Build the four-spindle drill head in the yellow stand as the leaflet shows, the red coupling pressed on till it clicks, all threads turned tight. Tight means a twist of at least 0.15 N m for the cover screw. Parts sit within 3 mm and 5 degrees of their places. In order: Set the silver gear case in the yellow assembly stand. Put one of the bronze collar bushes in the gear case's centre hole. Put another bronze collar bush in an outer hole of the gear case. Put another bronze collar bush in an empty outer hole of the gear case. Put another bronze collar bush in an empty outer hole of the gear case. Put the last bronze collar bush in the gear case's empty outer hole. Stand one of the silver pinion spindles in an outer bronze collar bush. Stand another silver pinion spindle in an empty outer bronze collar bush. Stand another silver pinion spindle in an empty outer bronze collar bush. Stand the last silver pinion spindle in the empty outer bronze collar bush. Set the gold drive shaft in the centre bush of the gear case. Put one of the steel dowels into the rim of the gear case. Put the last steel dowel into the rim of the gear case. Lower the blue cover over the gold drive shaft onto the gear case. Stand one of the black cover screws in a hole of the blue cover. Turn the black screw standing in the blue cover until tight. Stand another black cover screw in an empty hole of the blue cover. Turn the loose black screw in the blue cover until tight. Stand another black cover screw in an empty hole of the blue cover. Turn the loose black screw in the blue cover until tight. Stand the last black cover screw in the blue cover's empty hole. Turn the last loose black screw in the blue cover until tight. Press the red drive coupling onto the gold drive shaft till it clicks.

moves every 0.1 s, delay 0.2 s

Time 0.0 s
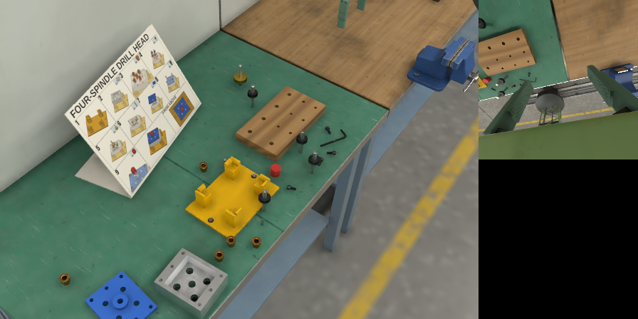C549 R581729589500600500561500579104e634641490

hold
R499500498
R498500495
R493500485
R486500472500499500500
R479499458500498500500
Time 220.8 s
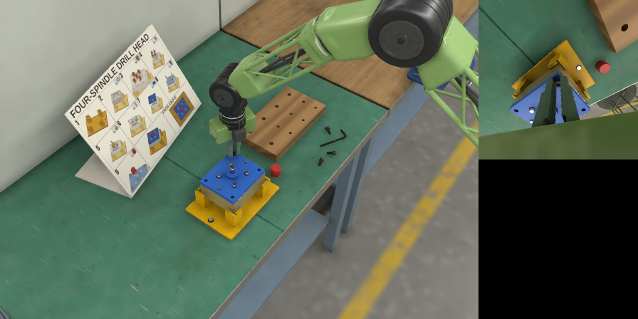C549 R495775493500600500592500538010e575638452

R500500500500506500500
hold
hold
R500500500500513500500
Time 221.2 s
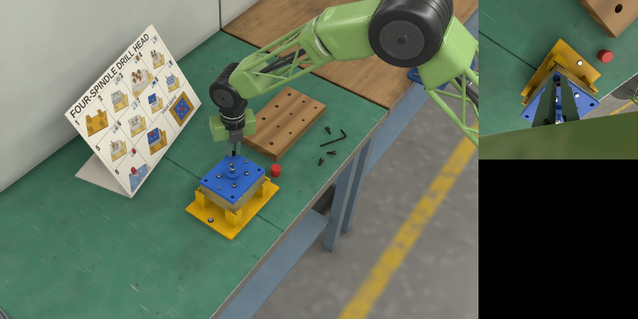C549 R495775493500600500597500525010e575638452

R500500499500524500500
R500500500500528500500
R500500500500526500500
R500500500500516500500
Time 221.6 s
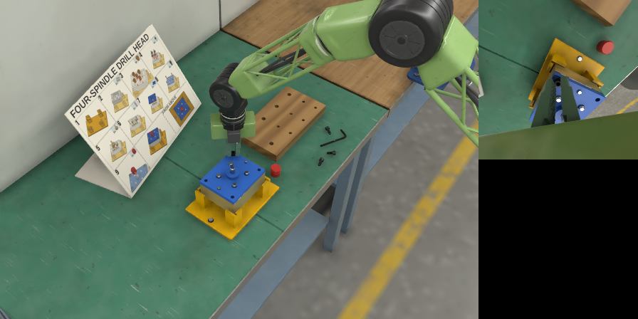C549 R495775492500600500600500497012e575638452

R500500500500506500500
hold
hold
R500500500500500500510
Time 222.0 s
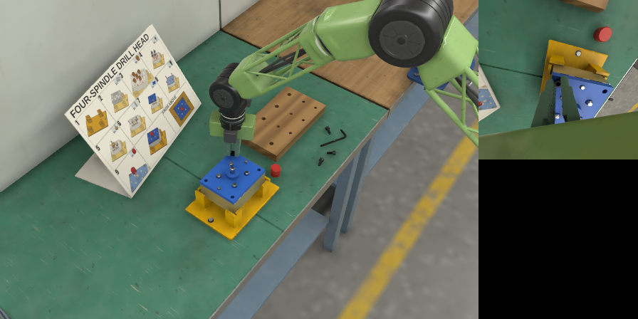C549 R495775492500600500599500483012e575638452

R500500500500500500509
hold
hold
R500498500
R500494500
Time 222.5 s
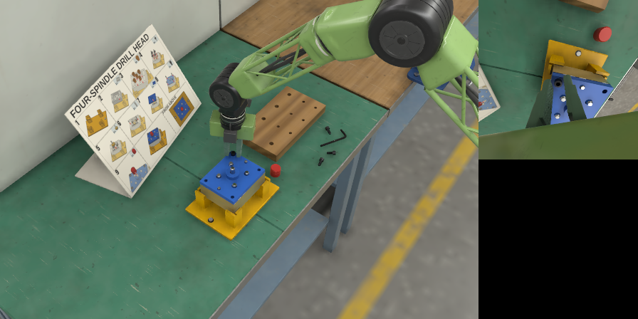C549 R495775492500600500599500483021e575638452

R500490500
R500489500
R500493500
R500497500
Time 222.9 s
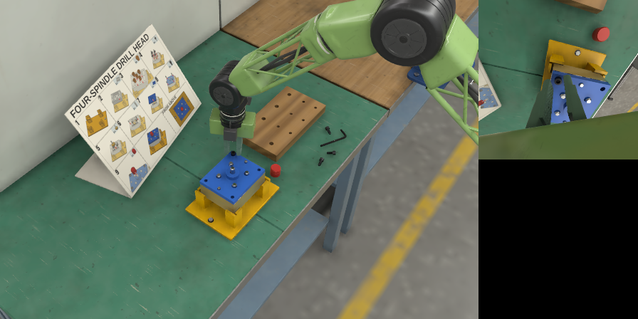C549 R495772492500600500599500483021e576636452

hold
hold
R500496500
R500491500
